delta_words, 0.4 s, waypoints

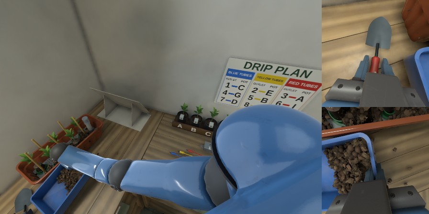R -441 760 354, -8 97 24, 48 -17 86, 8. L -655 842 127, -41 78 47, 75 0 66, 36. Base. Camera 864, 0 68 73, 100 0 0

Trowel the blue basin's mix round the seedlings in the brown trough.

R up 2 near 1 tipnear 1 close 8 L right 3 down 3 near 2 tipaway 9 tipleft 8 B500500500
